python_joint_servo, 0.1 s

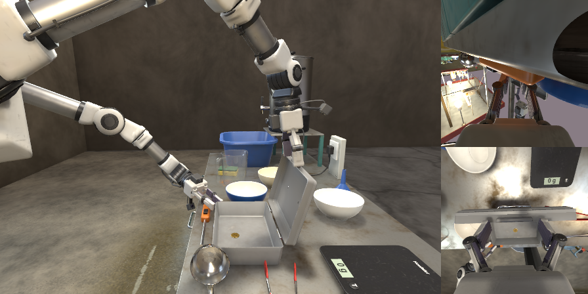R joints 126 23 76 155 42 -137, 647 -464 1129, 10 -10 -99, -71 -71 0, 89. L joints 71 -23 31 91 -61 42, 588 -217 945, -3 -97 -24, 100 -4 0, 22. Torso joints 845. Camera 68 -791 1308, 68 70 -22, 72 -69 -2
right.servo_j([2.193, 0.407, 1.326, 2.698, 0.736, -2.390])
right.gripper.move(0.089)
left.servo_j([1.237, -0.394, 0.541, 1.581, -1.070, 0.733])
left.gripper.move(0.022)
torso.move(0.845)

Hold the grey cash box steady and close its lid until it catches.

right.servo_j([2.188, 0.408, 1.327, 2.697, 0.729, -2.388])
left.servo_j([1.219, -0.394, 0.511, 1.571, -1.064, 0.746])
